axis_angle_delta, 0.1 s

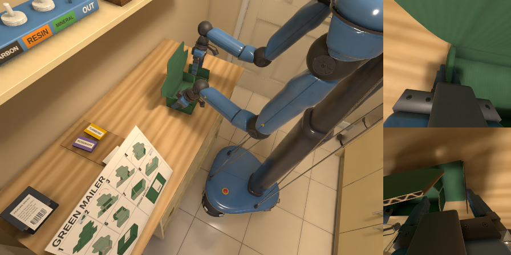R 525 -192 94, 0 18 -98, 0 -98 -18, 94. L 544 68 30, 56 2 -83, 2 -100 0, 13. Base. Camera 246 745 889, 15 -55 -82, -92 -38 9

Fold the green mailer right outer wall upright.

right position: 0.1 2.1 -2.1; rotation: -0.27 0.66 0.70 0.7; gripper: 9.4
left position: 0.0 0.1 -1.1; rotation: 0.21 -0.96 0.21 1.4; gripper: 0.0
base: 0.0 0.0 0.0
